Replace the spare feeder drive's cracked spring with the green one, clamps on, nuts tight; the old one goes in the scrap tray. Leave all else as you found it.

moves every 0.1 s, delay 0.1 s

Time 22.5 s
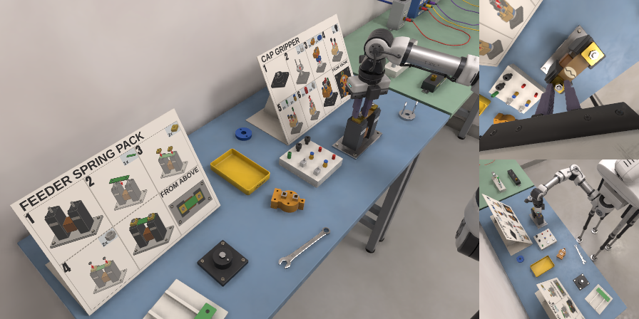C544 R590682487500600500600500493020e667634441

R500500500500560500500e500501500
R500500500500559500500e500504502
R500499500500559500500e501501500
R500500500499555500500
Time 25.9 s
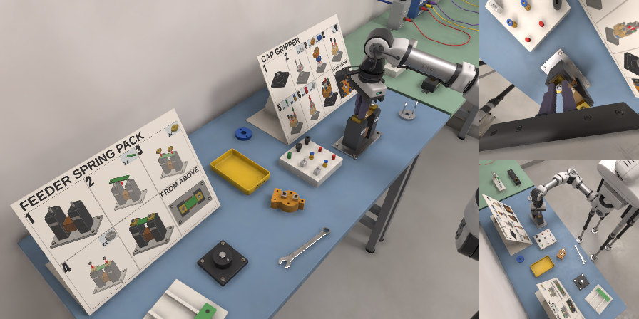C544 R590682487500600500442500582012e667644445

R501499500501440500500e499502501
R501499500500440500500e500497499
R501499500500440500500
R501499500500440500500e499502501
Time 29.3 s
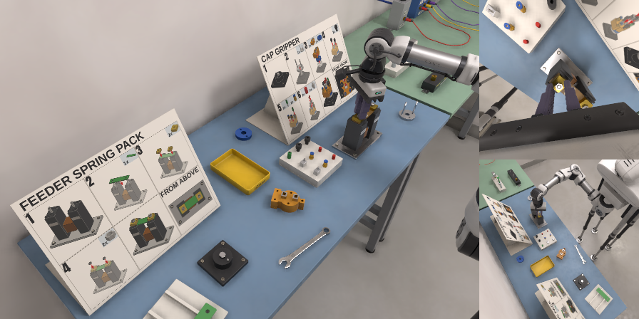C544 R590682487500600500497500600020e666634441

R500500500500560500500e501502500
R500501500500559500500e500500500
R500500500500559500500e501501500
R500500500500560500500
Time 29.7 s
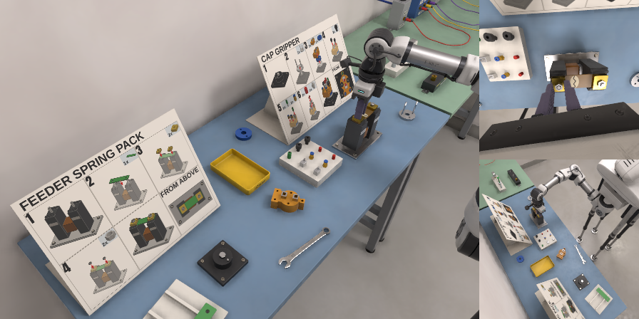C544 R590682487500600500572500570020e666634441

R500500500500560500500e500504502
R500500500500558500500
R500500500500549500500
R500500500500538500500e500498499
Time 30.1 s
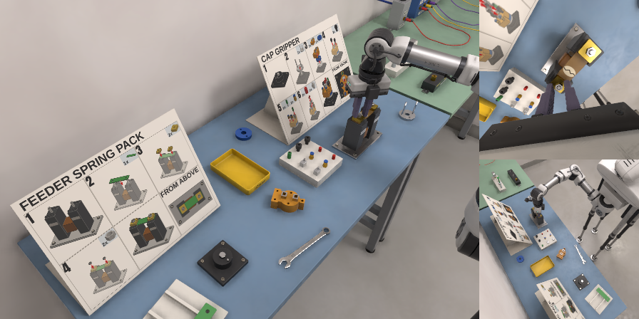C544 R590682487500600500600500493020e666633440

R500500499500521500500
R500501500499508500500
hold
R500499500500500500500
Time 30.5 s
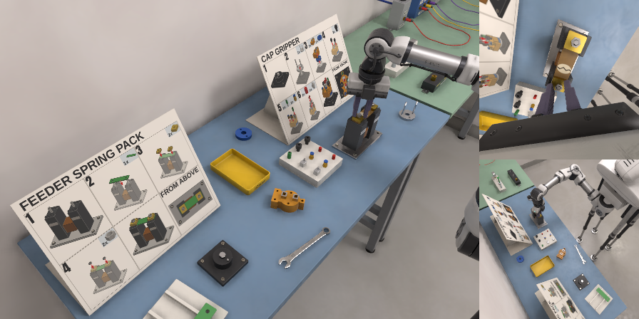C544 R590682487500600500598500480020e666634441

hold
R500500500500500500480
hold
hold
hold
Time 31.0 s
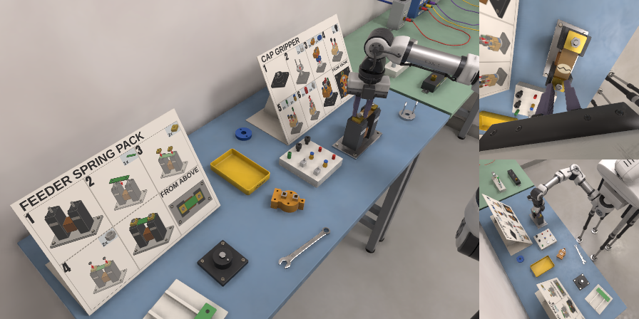C544 R590682487500600500598500480013e666634441

hold
hold
R500500500500495500500
R500500500500486500500
R500500500500472500500
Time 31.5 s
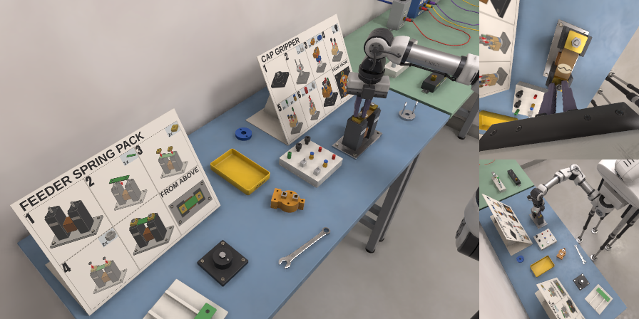C544 R590682487500600500599500484012e666634441

R501500500500459500500
R501500500501451500500
R501500500501447500500
R500500500500446500500
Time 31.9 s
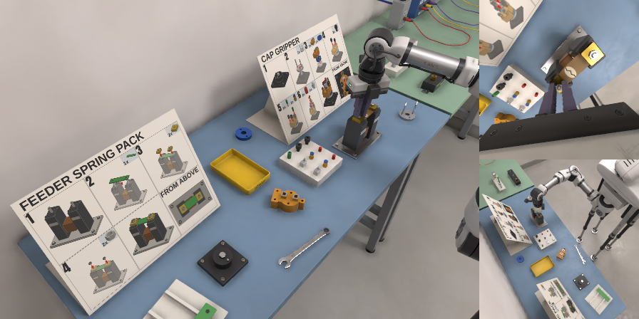C544 R590682487500600500591500541012e667639443

R500499500500446500500
R501499500500446500500
R501499500500446500500e500503501
R501499500500446500500e500499500
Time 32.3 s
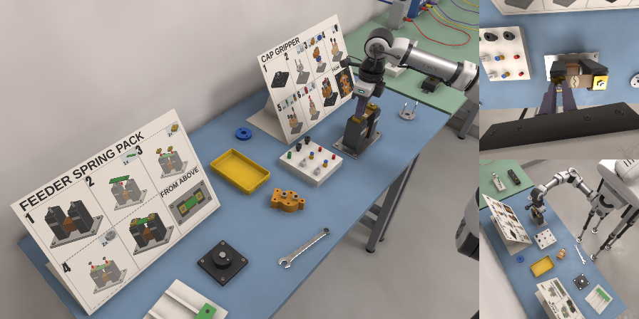C544 R590682487500600500539500592012e667644444

R501499500500446500500
R501499500500446500500e501502500
R501499500500446500500e500496498
R501499500501446500500
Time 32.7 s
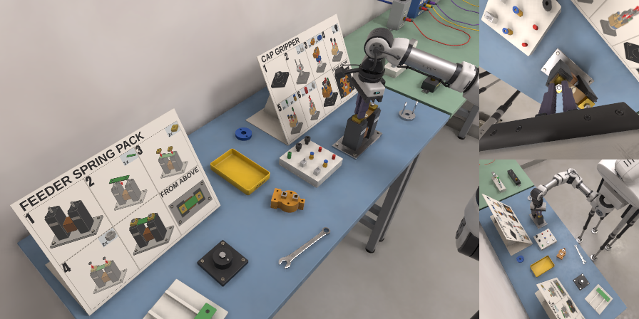C544 R590682487500600500465500594012e666643444

R501499500501446500500
R501499500500446500500e500496499
R501499500500446500500
R501499500500446500500
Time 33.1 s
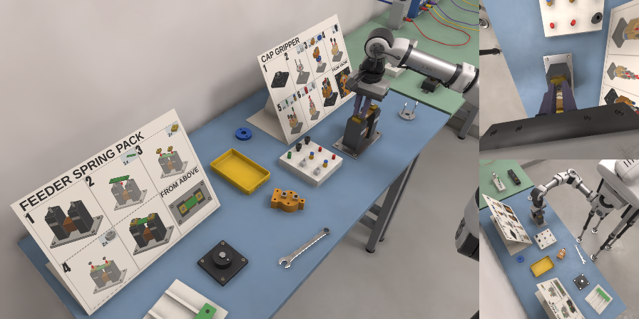C544 R590682487500600500410500545012e667643444

R501499500500448500500e500498499
R501499500500456500500e500491497
R500499500501468500500
R500497500500481500500
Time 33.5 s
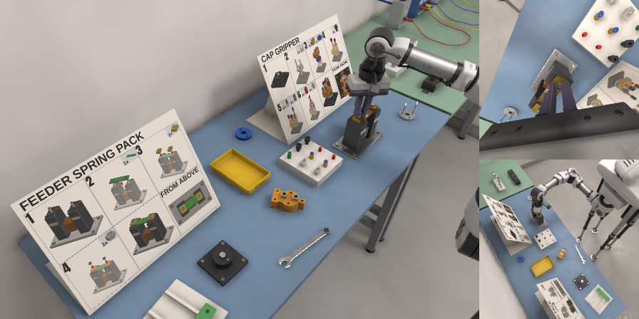C544 R590682487500600500402500480012e667643444

R500492500500491500500
R500490500
hold
hold
